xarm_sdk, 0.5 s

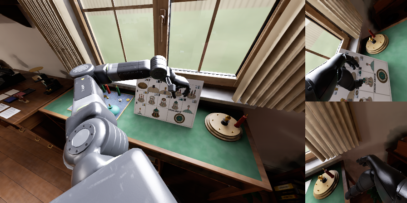R 628 -197 199, 1 80 -60, 100 -4 -4, 96, tips 15 -12 123, 21 106 124, 4 106 125, -13 107 122, -28 104 102. L 433 340 222, 15 10 -98, -92 39 -10, 39, tips 15 -20 124, 24 -74 126, 6 -74 125, -10 -40 66, -21 -39 59. Base. Head 54 41. Camera 71 69 585, 41 61 -68, 80 -59 -5
right.set_servo_cartesian([627.8, -196.5, 198.6, -176.0, -53.2, 84.5])
right.set_gripper_position(850)
right.move_thumb(15.0, -12.0, 123.1)
right.move_index(21.1, 105.6, 124.2)
right.move_middle(4.0, 106.2, 125.3)
right.move_ring(-12.5, 106.7, 121.6)
right.move_little(-28.1, 104.4, 102.2)
left.set_servo_cartesian([433.3, 340.2, 221.6, -174.2, 8.5, -111.9])
left.set_gripper_position(345)
left.move_thumb(14.9, -20.0, 124.4)
left.move_index(24.2, -73.8, 125.8)
left.move_middle(6.0, -74.0, 125.4)
left.move_ring(-9.6, -39.9, 65.9)
left.move_little(-20.9, -39.0, 59.4)
base.move(0.0, 0.0, 0.0)
head.move(53.7, 40.9)

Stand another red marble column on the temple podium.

right.set_servo_cartesian([627.5, -196.4, 198.7, -175.9, -53.3, 84.5])
left.set_servo_cartesian([355.0, 448.7, 216.0, -172.8, 9.0, -107.0])
left.move_thumb(15.0, -19.9, 124.4)
left.move_index(24.2, -73.9, 125.8)
left.move_ring(-9.6, -40.0, 65.8)
left.move_little(-20.7, -38.9, 59.5)
